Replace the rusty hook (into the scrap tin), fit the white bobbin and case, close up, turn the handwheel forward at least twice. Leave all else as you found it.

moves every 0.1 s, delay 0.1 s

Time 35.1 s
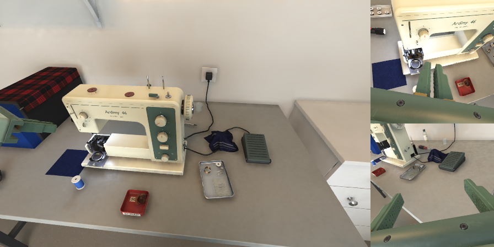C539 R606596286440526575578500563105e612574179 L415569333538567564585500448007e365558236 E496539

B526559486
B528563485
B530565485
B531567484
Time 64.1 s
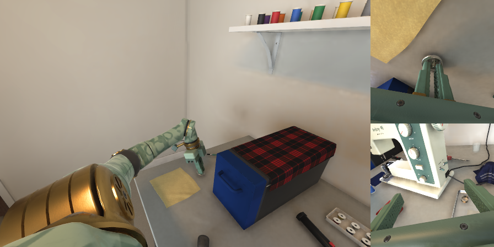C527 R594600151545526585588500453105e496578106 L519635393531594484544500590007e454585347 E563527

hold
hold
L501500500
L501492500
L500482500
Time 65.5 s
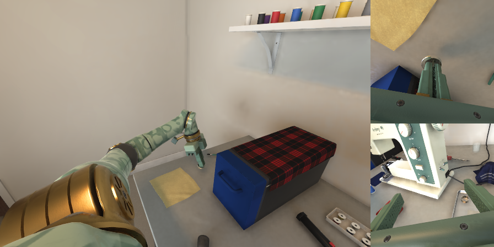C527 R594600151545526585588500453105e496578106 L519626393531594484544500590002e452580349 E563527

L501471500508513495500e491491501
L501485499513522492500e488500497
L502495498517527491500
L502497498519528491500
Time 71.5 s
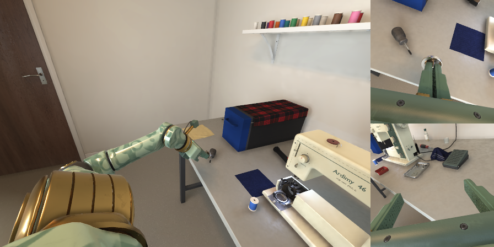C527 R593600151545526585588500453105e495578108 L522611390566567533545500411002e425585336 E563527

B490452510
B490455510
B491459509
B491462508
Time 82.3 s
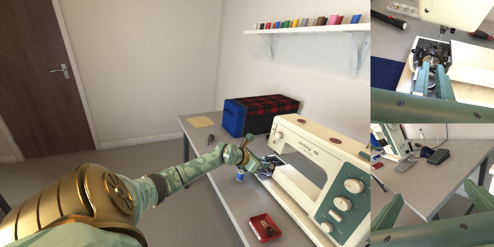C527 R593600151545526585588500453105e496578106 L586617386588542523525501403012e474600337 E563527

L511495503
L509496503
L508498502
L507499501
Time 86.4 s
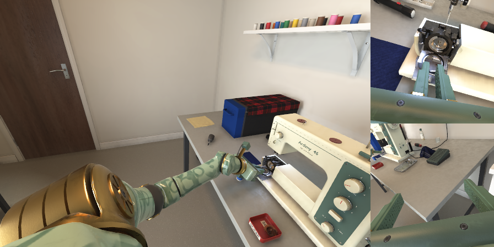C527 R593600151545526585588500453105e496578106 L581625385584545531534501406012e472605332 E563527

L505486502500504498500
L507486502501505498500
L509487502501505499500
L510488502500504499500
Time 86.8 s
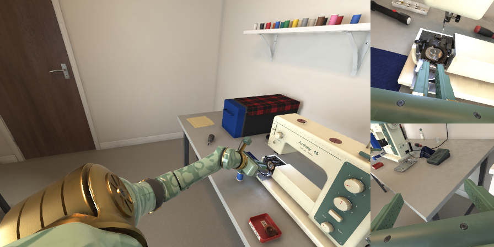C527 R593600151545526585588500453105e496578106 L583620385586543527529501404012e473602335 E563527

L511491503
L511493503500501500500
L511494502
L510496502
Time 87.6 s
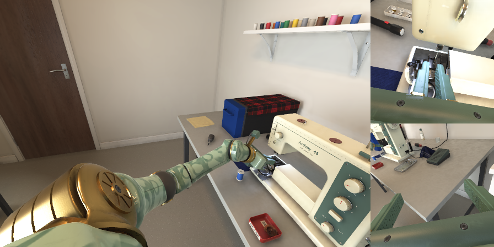C527 R593600151545526585588500453105e496578106 L592615388588542523525501403012e482598338 E563527

L494499498
L488500497
L484507496501500498500
L483512496501500497500
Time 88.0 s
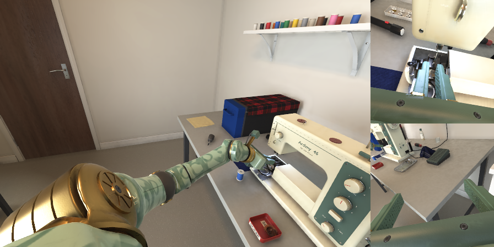C527 R593600151545526585588500453105e496578106 L590615387588542523525501403012e480598338 E563527

L483515495501500496500
L483514496501500496500
L489509497
hold
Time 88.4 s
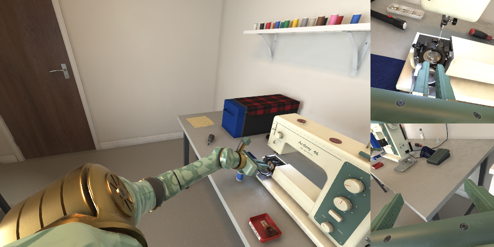C527 R593600151545526585588500453105e496578106 L583621385590538524525501403012e472603335 E563527

hold
hold
L496501498499497503500
L492503497498494505500
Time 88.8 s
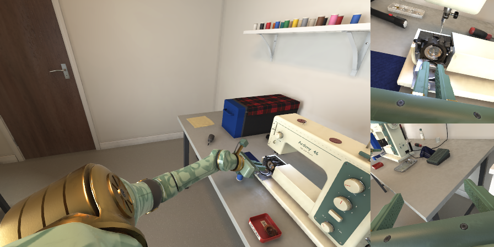C527 R593600151545526585588500453105e496578106 L582622385590537524525501403012e471603335 E563527

L490507497498493506500
L491510498498493505500
L495513499
L498515500
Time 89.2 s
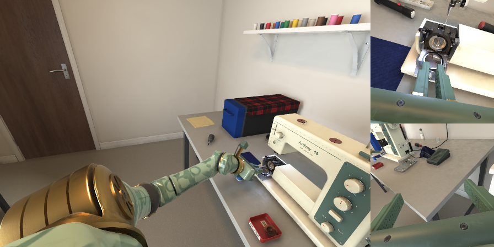C527 R593600151545526585588500453105e496578106 L579625384584545531535501406012e469605332 E563527

L501512500
L503507500
L505502501
L505499502
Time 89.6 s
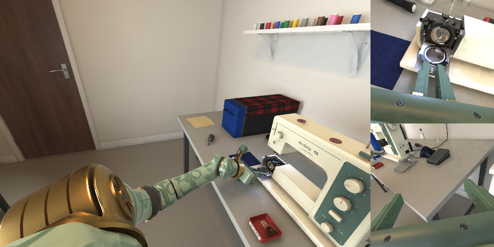C527 R593600151545526585588500453105e496578106 L579629384584545531535501406012e470606331 E563527

L504497502
L502496501
L502494501
L501493500
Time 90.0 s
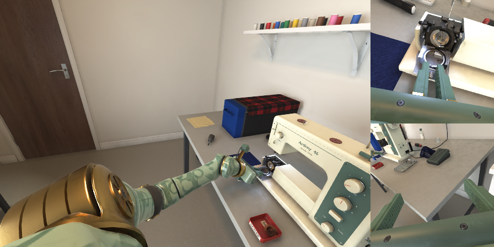C527 R593600151545526585588500453105e496578106 L581628385584545531535501406012e472606331 E563527

L501491500
L501490500500501500500
L502488501501503499500
L503487501501504499500
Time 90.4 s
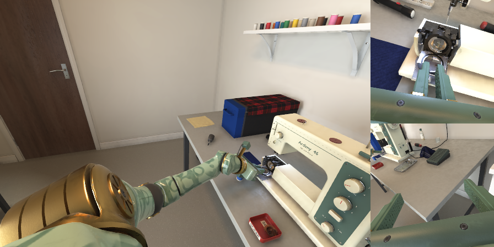C527 R593600151545526585588500453105e496578106 L581625385584545531534501406012e472605332 E563527

L505486501500504499500
L507486501500504499500
L509488502500505498500
L510489503500504498500
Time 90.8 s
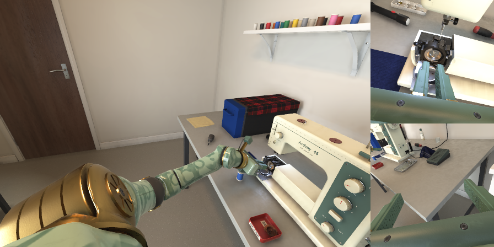C527 R593600151545526585588500453105e496578106 L584619385586543526528501404012e473602336 E563527

L511491503500502499500
L512492503
L511494502
L510497502
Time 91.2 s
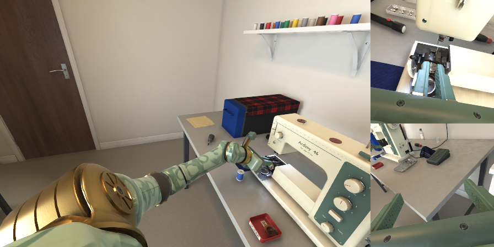C527 R593600151545526585588500453105e496578106 L589616387588542523525501403012e477599338 E563527

L510498503
L511498503
L508499502
L502500500
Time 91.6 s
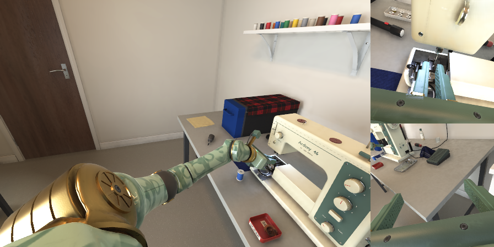C527 R593600151545526585588500453105e496578106 L593615388588542523525501403012e482598338 E563527

L494500499
L488501498
L483506496501501499500
L481512495501501497500
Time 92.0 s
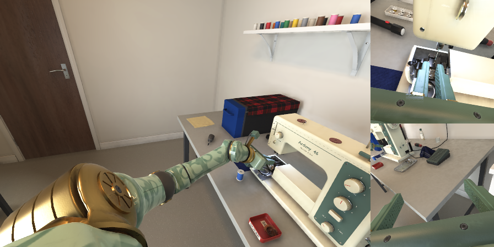C527 R593600151545526585588500453105e496578106 L590616387588542523525501403012e480598338 E563527

L481515495501500496500
L483514496501500497500
L489508497501500498500
L495503499
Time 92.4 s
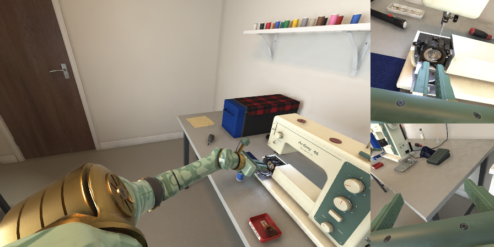C527 R593600151545526585588500453105e496578106 L583622385590538524525501403012e472602335 E563527

hold
L500500500
L499500499500499500500
L495501498500494499500
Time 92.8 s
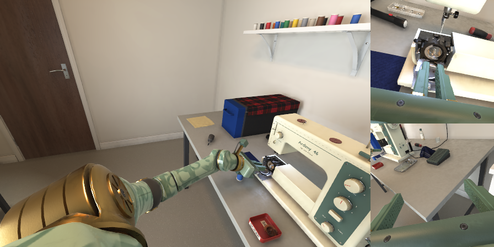C527 R593600151545526585588500453105e496578106 L582622385590537524525501403012e470603335 E563527

L491503498500489498500
L491510498501490498500
L494516499501494498500
L499514501
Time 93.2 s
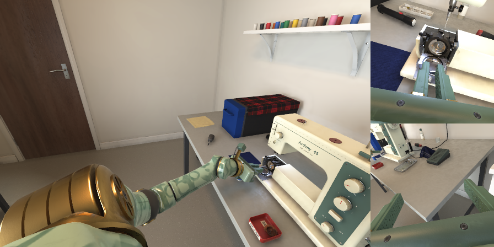C527 R593600151545526585588500453105e496578106 L579625385587535535536501407012e469608329 E563527

L502508501
L504502501
L505500501
L504499501
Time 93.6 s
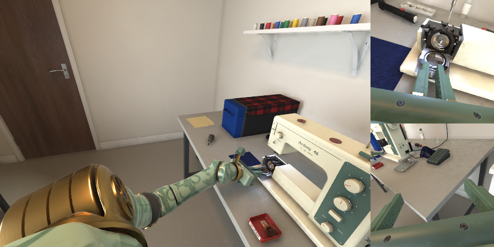C527 R593600151545526585588500453105e496578106 L580628385587534535537501407012e470609327 E563527

L502499500
L502496500
L502493501
L502491501
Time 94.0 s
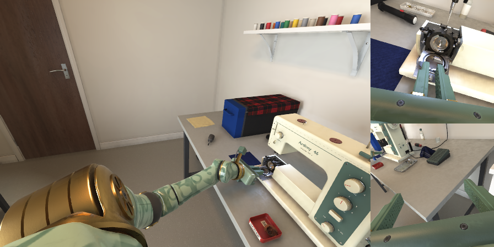C527 R593600151545526585588500453105e496578106 L581627385587534535537501407012e471609328 E563527

L501490500
L502489500500502501500
L502490500499504503500
L501494500499504503500
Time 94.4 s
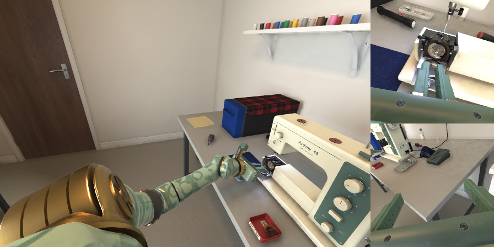C527 R593600151545526585588500453105e496578106 L582623385587535534536501407012e472608329 E563527

hold
hold
hold
L496502494500504500519
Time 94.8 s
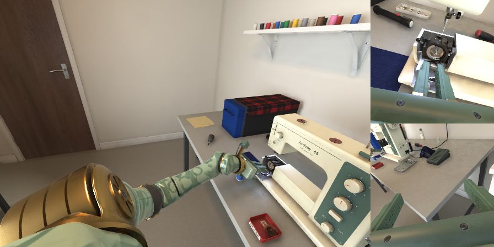C527 R593600151545526585588500453105e496578106 L582622385587537531533501406012e471606332 E563527

L492505489500508500522
L493511490500507500500
L496515495
L500513498
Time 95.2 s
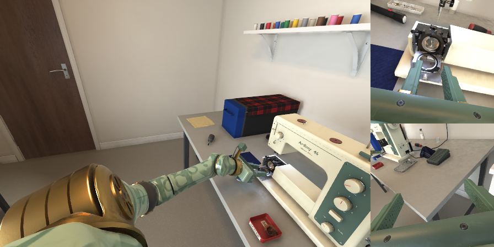C527 R594600151545526585588500453105e496578106 L580625382590537524526501403034e467604333 E563527

L502507500
L504502501
L505500501
L504499501
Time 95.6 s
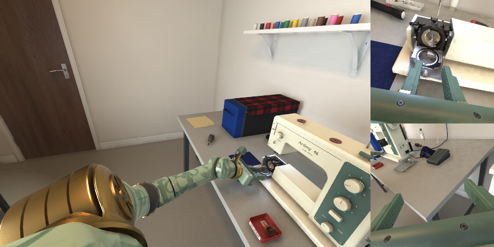C527 R593600151545526585588500453105e496578106 L581628382590537524525501403034e468605333 E563527

L502499501
hold
L501500500
hold
hold
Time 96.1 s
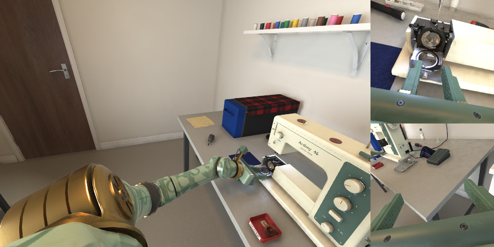C527 R594600151545526585588500453105e496578106 L582628382590537524526501403034e470605333 E563527

L499502500499501501500
L498503500499501503500
L500502500
L502500500
L503499500
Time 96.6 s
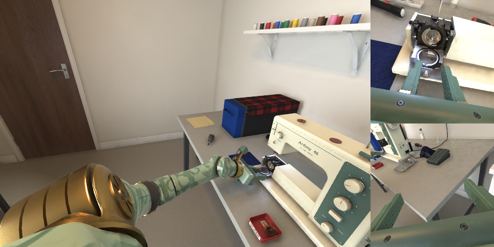C527 R593600151545526585588500453105e496578106 L581629382589540523525501403034e469604334 E563527

L503498500
L503496500500500500500
L503494500
L503492500
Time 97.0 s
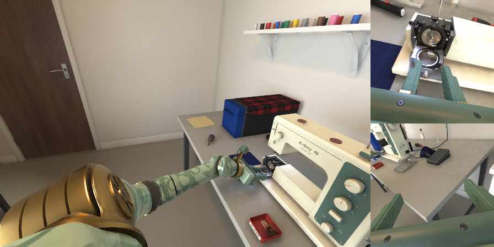C527 R594600151545526585588500453105e496578106 L582628382588541523525501403034e470604334 E563527

L502491500
L502491500
L501491500
L501491501500500501500
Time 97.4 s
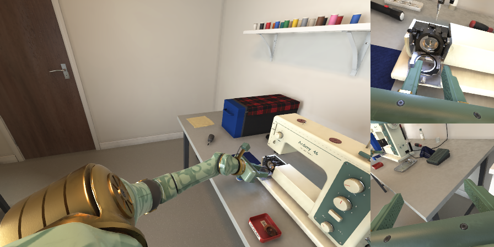C527 R593600151545526585588500453105e496578106 L583625382588540523525501403034e470603334 E563527

L502491501
L503490501499500501500
L504490501
L503493500
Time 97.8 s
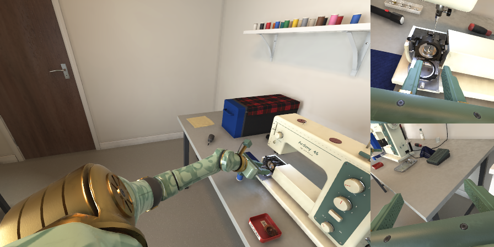C527 R593600151545526585588500453105e496578106 L583621383588542523525501403034e471602336 E563527

hold
hold
hold
L499508505499500506525
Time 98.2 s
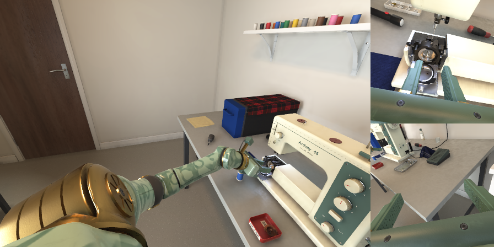C527 R593600151545526585588500453105e496578106 L584620383588542523525501403034e472601336 E563527

L499516509497500512532
L502519510496500513500
L504517507497500511500
L504511503499500507500
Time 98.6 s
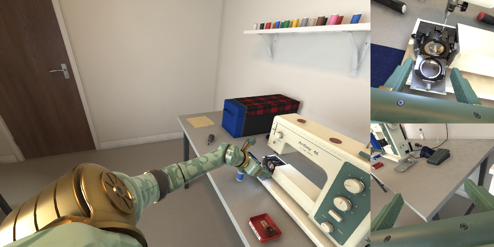C527 R593600151545526585588500453105e496578106 L585626386581555521525501403066e476598339 E563527

L502506501
L501502500
hold
hold
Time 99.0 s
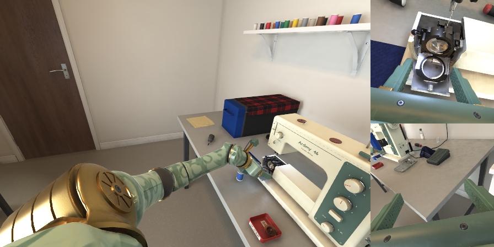C527 R593600151545526585588500453105e496578106 L586629387579558521525501403066e479597340 E563527

L500500500500500500497
hold
L500500500500500500497
L500499500500500500497
L500499500500500500497
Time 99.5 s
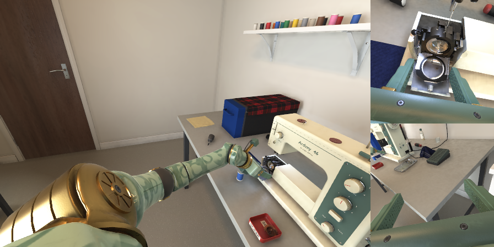C527 R593600151545526585588500453105e496578106 L586629387578558521525501403061e479596340 E563527

L499499500500500500497
L499500500500500500497
L499500500500500500497
hold
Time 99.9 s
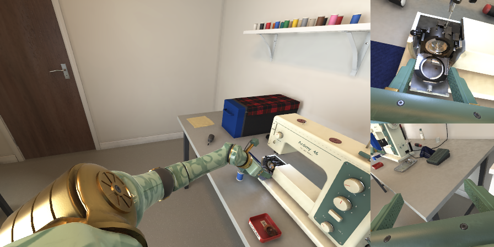C527 R593600151545526585588500453105e496578106 L586628386579558521525501403056e479596340 E563527

hold
L499499501500500500497
L499497501500500499500
L499495501501500497500
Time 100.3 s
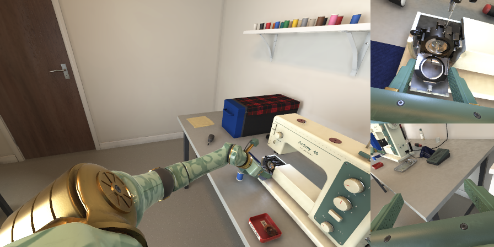C527 R593600151545526585588500453105e496578106 L586629386579558521525501403056e479597340 E563527

L499493501501500494500
L500492501502499492500
L501492501503499490500
L501493501503499491500
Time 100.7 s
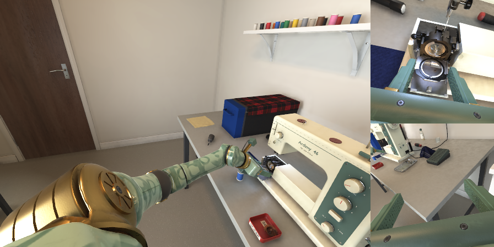C527 R593600151545526585588500453105e496578106 L586626386583551521524501403057e478598339 E563527

hold
hold
hold
hold
